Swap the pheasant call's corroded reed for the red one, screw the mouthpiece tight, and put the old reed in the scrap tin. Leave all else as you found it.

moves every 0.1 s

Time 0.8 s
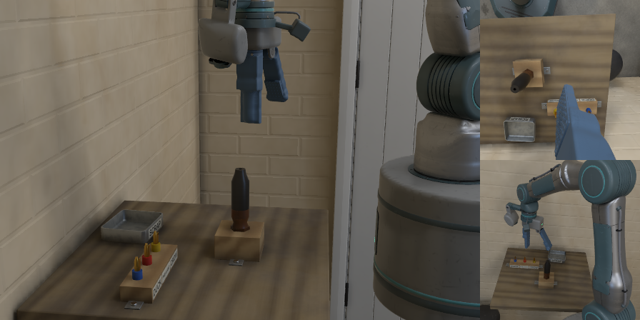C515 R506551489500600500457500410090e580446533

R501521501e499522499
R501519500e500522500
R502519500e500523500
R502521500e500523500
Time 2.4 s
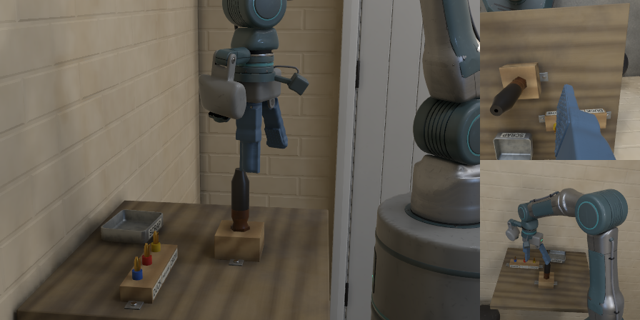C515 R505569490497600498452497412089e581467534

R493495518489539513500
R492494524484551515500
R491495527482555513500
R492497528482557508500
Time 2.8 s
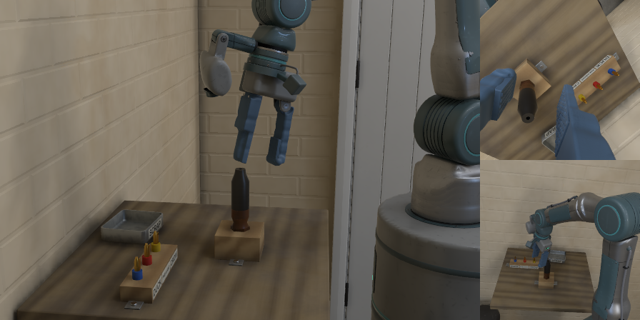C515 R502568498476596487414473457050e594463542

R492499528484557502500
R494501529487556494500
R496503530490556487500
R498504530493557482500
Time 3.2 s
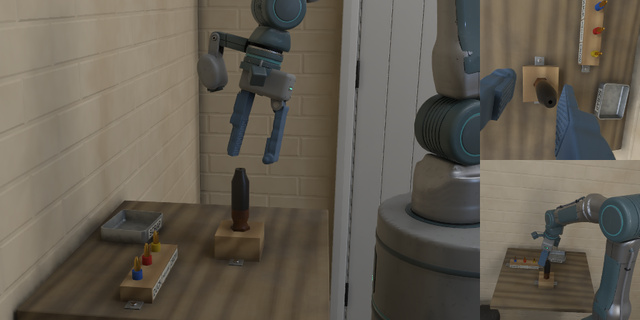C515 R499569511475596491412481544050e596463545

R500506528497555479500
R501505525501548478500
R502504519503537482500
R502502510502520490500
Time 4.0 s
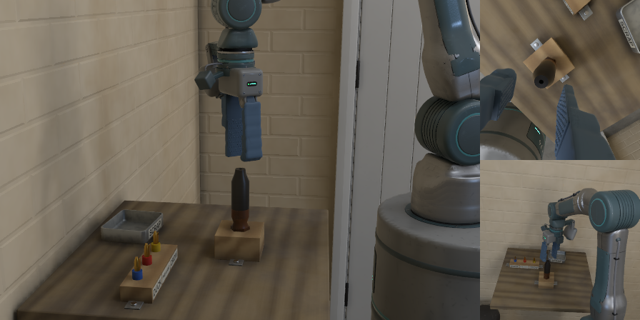C515 R499571520500600500453500588050e582466542

hold
hold
R502498501
hold
hold
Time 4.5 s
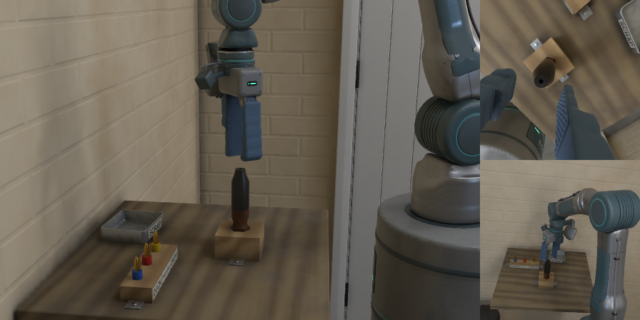C515 R499571520499600500453500588050e582466542

hold
R501508498500500499500
R501518496501499499500
R501529495
R502533496
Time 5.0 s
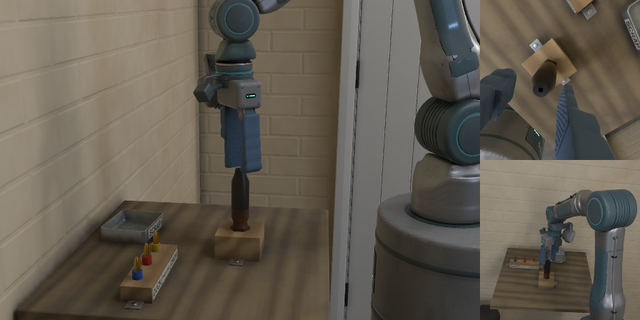C515 R499576519501600500452500588050e578467540

R504529497
R504521497
R503511498
hold
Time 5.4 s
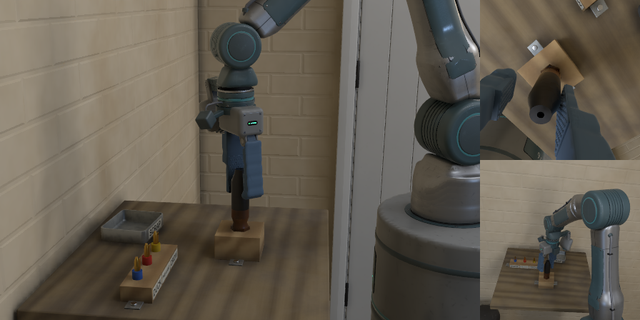C515 R499587517501600501452500588050e573468539

hold
hold
hold
R501498500500500500460
R501498500500500500460
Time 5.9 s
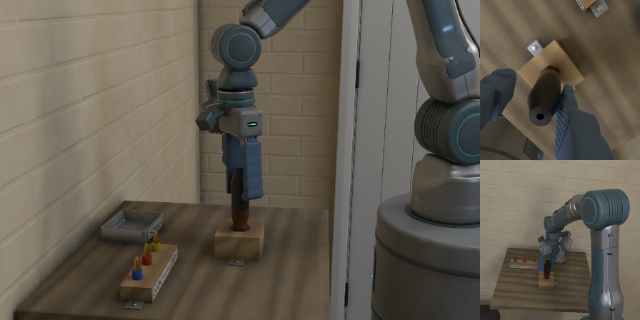C515 R499587517500600501452500588050e573468539

R501499500500500500460
R502499501500500501466
R501499501499498501500
R500499499499485500500
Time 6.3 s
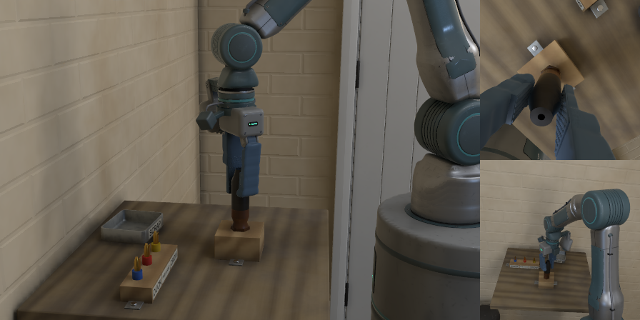C515 R499587517500600500451500587030e574468539

R498499497500470500500
R497499495500453500500
R497499494499443500500
R498499493498437500500
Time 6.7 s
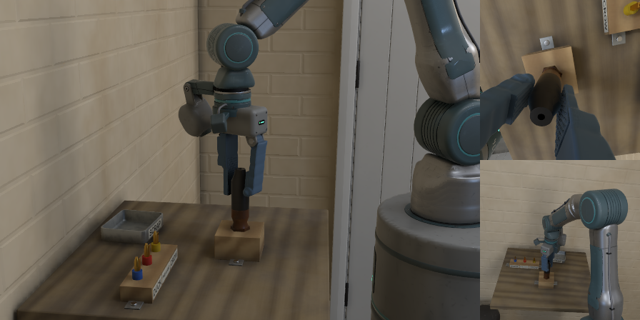C515 R498587515500600501412500547030e572469538

R500499492498436500500
R502499492499436500500
R504499492499436500500
R506499493499436499500
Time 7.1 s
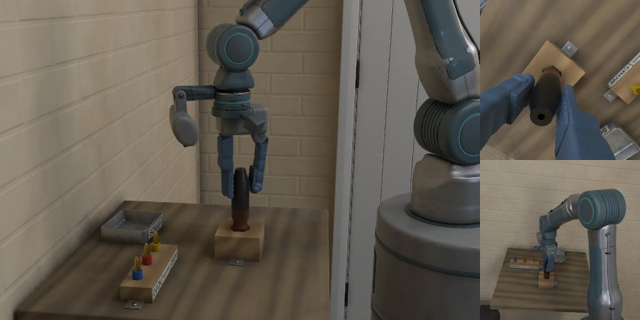C515 R497587512499600501408499461030e572469537

R508499494499436499500
R509499495499436499500
R510499497499436499500
R511499499500436499500
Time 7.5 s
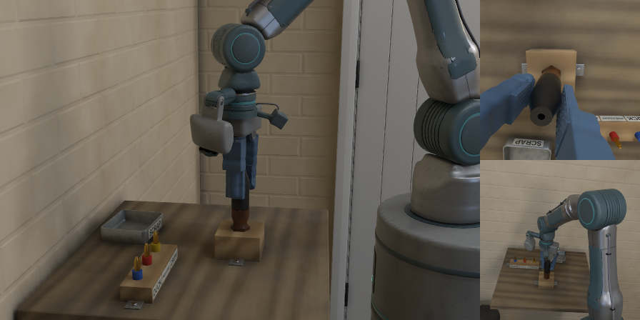C515 R499587510499600500462500408030e574468537

R511499501500436499500
R511499503500436498500
R510499505500437498500
R509499507500437499500
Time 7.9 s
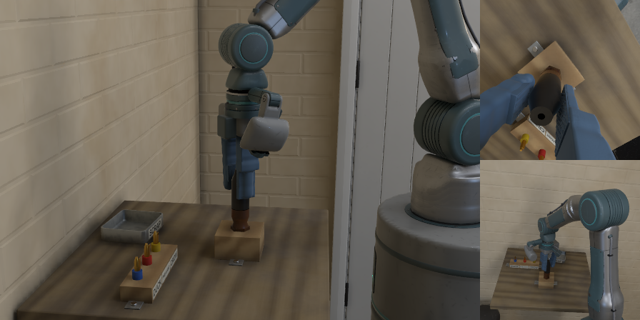C515 R503587510499600500557500418030e576468537

R508499508500436499500
R506499509500436499500
R504499509500436499500
R502499509500436499500
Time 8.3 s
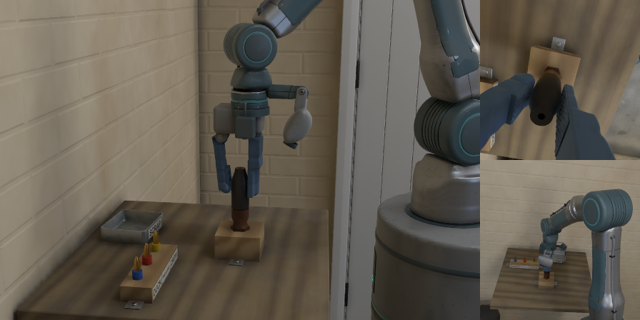C515 R505587513499600499600501492030e578467539

R500499509500436500500
R498499509500436500500
R497499508500436500500
R495499506501436500500
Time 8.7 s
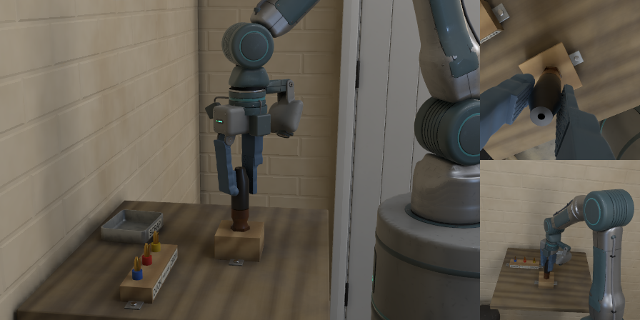C515 R504587516500600499576501564030e577467540

R495499505501438500500
R495499503500446500500
R496499502500457500500
R498499501500475500500
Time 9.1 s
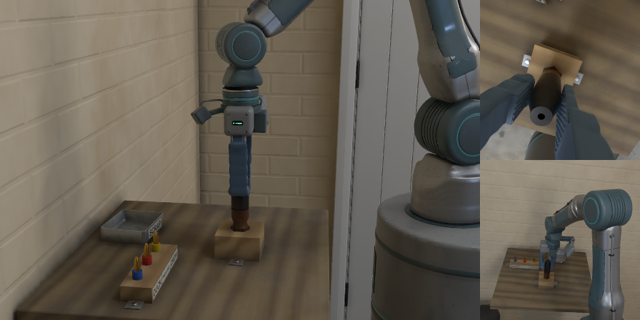C515 R501587517500600500501500600030e575468539

hold
hold
hold
R502499500500500500510
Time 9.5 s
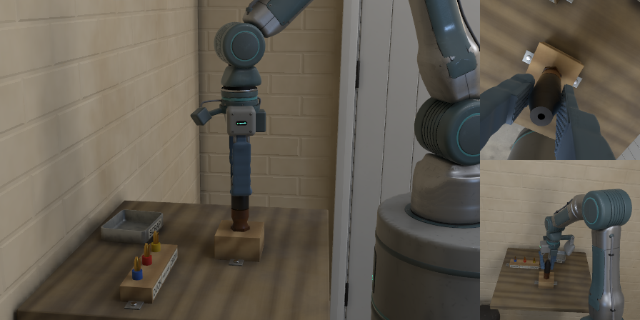C515 R501587517500600500492500600030e575468539

hold
hold
hold
R502499501501508500500
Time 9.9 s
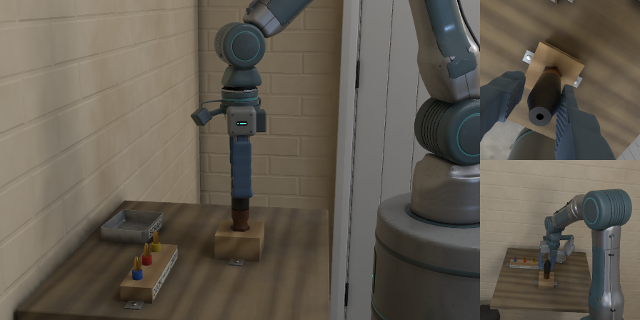C515 R501587517500600500492500600041e575468539

R504499503501522500500
R507498502500539500500
R510498500500553501500
R511498497500561500500
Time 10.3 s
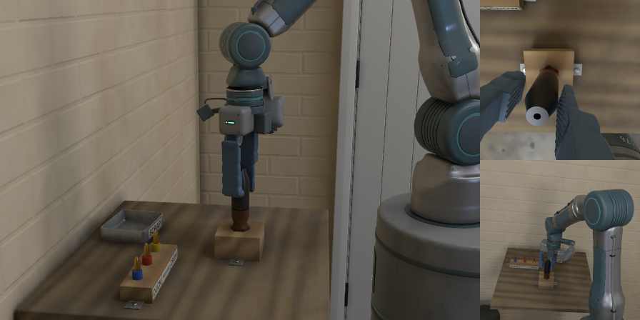C515 R503587518500600500548500588041e577467540

R510499495501563500500
R507499493500564500500
R505499491500564500500
R504499490500564500500
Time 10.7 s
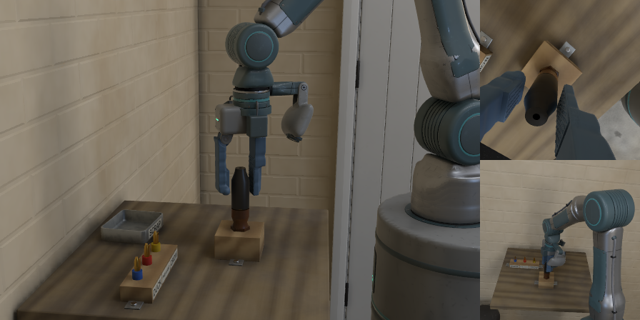C515 R506587514500600500598500518041e579467539

R501499490500564500500
R499499490500564500500
R497499491500564500500
R495499493500564500500
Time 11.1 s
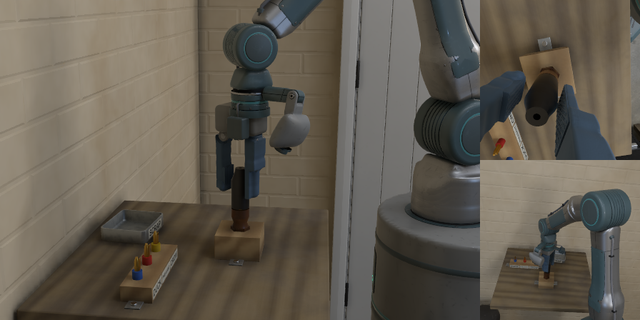C515 R505587510500600500576500435041e577467538

R493498494500564500500
R492498496500564500500
R491499498500564500500
R492499500500565500500
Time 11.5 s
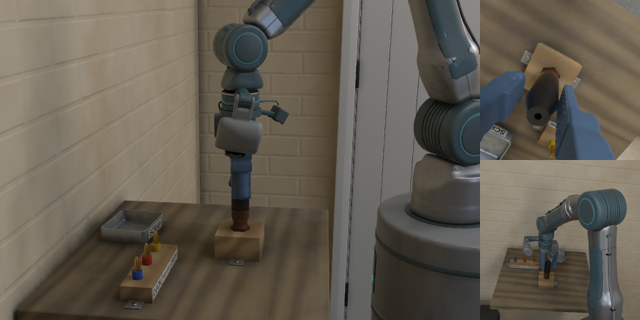C515 R501587509501600500498500400041e574468536

R492499502500565501500
R492498505500564501500
R493499507500564500500
R494499509500564500500
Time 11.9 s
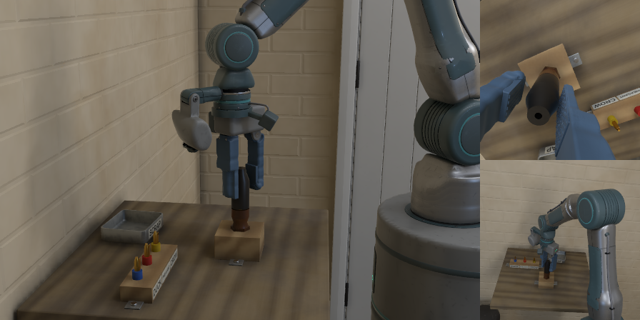C515 R497587511500600499420500439041e572469536

R497499509501564500500
R499498510501564500500
R501498511501564500500
R503499511501564500500
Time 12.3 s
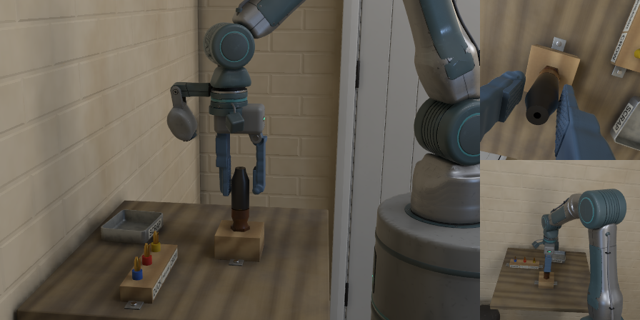C515 R496587514500600500401500513041e571469538

R505499510501564500500
R507499507501558500500
R508498504501549500500
R507498501501533500500
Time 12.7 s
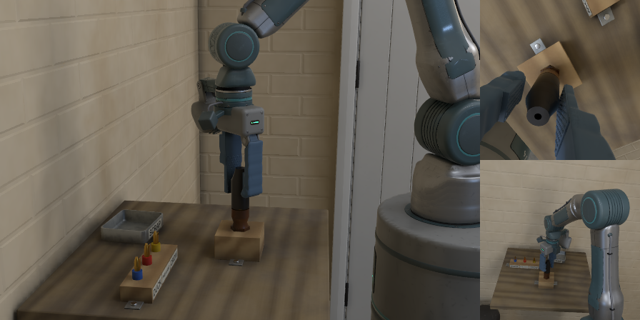C515 R499587517500600500445500584041e573468539

R504498500500517501500
hold
R501499501500500500500
hold
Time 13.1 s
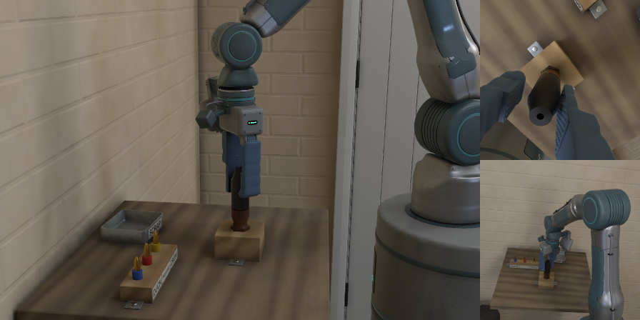C515 R499587517500600500453500588041e574468539

hold
R502499500500500500460
hold
hold
hold
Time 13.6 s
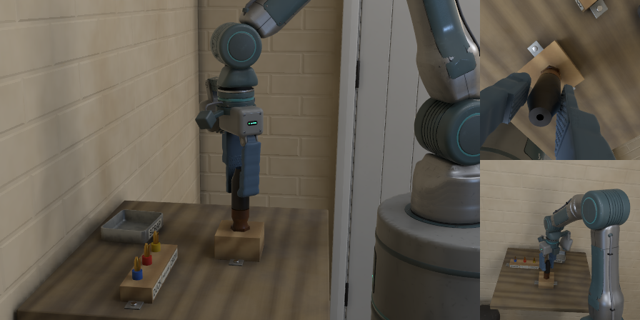C515 R499587517500600500452500588031e574468539

hold
hold
R501498500500497500500
R500498499500485500500
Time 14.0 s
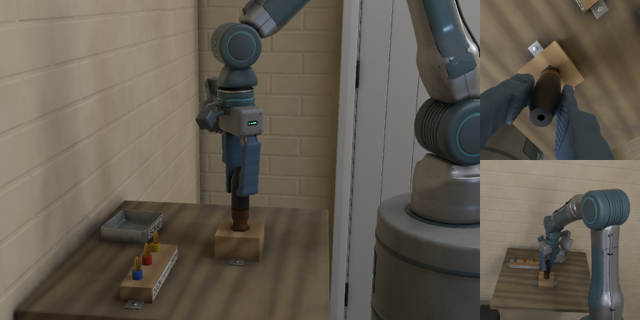C515 R499587517500600500450500586031e574468539

R498498498499470500500
R497499496499454500500
R497499494499443500500
R499498492499437500500
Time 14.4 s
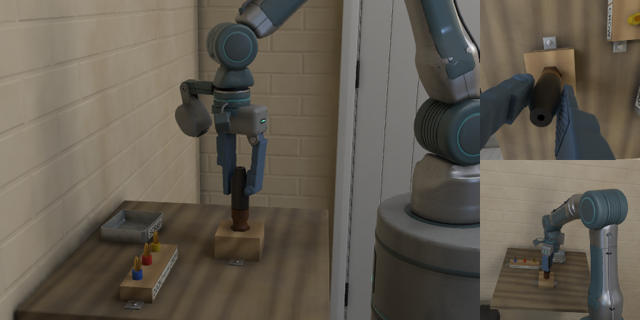C515 R497587515500600501407500537031e572469538

R500498492499436500500
R502498492499436500500
R504499492499436499500
R506499493499436499500
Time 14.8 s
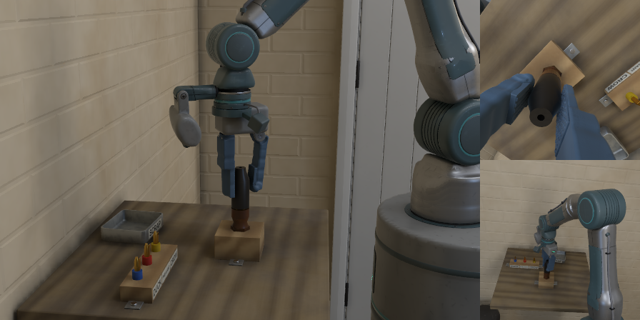C515 R497587512499600501413500451031e572469537

R508499494499436499500
R509498496499436499500
R510498497499436499500
R510498499500436499500
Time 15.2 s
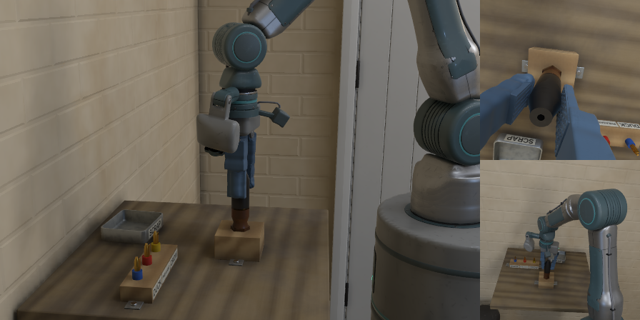C515 R500587510499600500483500401031e574468537

R511498501500436499500
R510498503500436499500
R510499505500436499500
R508499506501436499500
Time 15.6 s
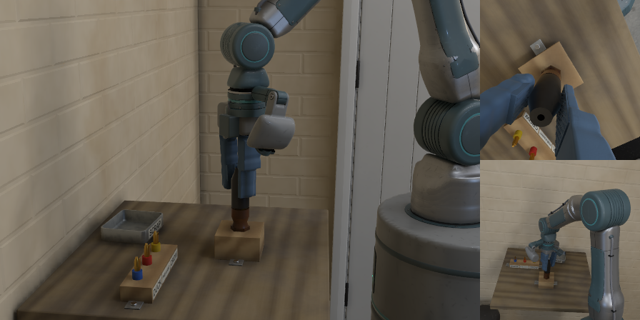C515 R503587511499600499566500425031e577467538

R507499507501436499500
R505498508501436499500
R504498509501436499500
R502498509501436500500
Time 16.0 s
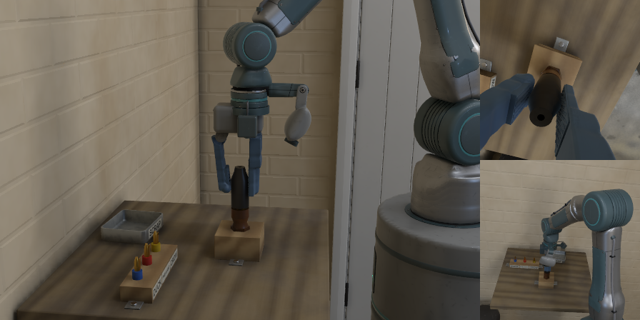C515 R505587514500600499600500503031e578467539

R500498509501436500500
R498498509500436500500
R497499508500436500500
R495499506500436500500
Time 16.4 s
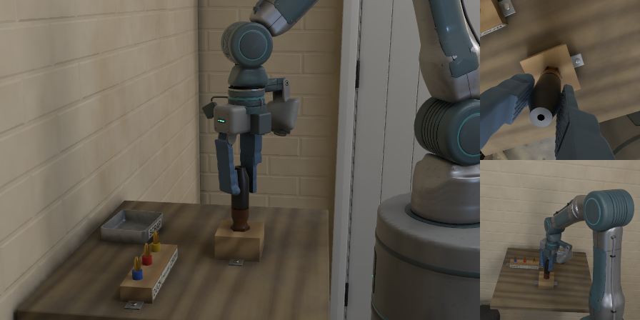C515 R503587517500600499561501580031e577467540

R494499504501438500500
R495498503501446500500
R496498502500457501500
R499498501500475501500
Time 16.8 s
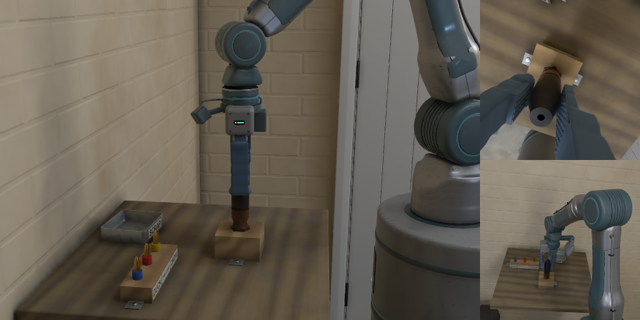C515 R501586517500600500496500600031e576468539

R500498501500490500500
hold
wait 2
R502499500500500500510
hold
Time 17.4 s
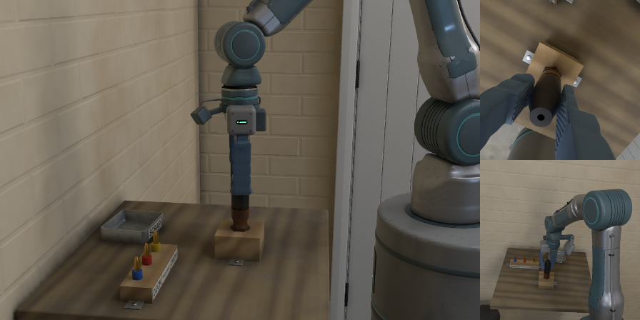C515 R501586517500600500492500600031e575468539

hold
R501498501
hold
hold
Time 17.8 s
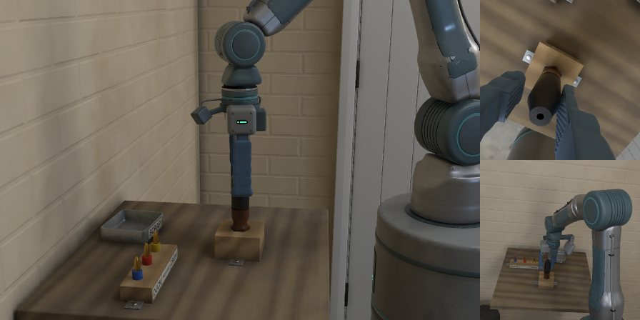C515 R501586517500600500492500600041e575468539

R502499501500508500500
R505499502500522500500
R508499502501539500500
R510498500501553500500
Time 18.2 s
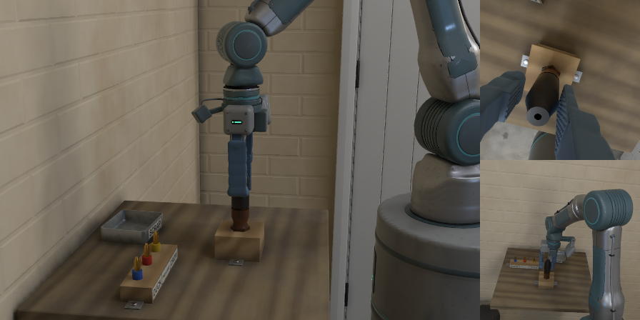C515 R502586518500600500520500598041e576467540

R510499497501561500500
R509499494500564500500
R507499492500564500500
R506498491500564500500
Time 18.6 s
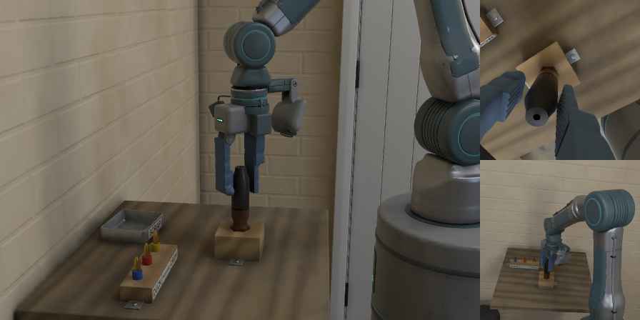C515 R505586516500600500587500549041e578467539

R504499491500564500500
R502499490500564500500
R499499490500564500500
R497499491500564500500
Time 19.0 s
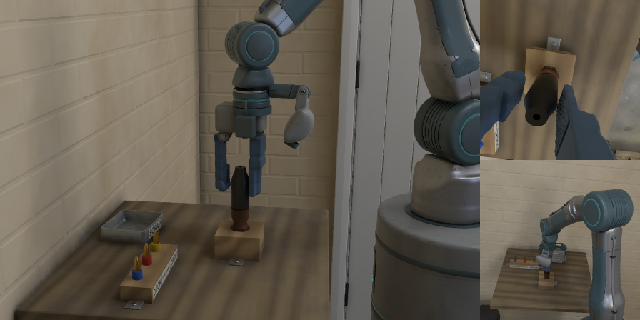C515 R505586512500600500593500464041e578467538

R495499493500564500500
R493499494500564500500
R492498496500564500500
R491498498500564500500
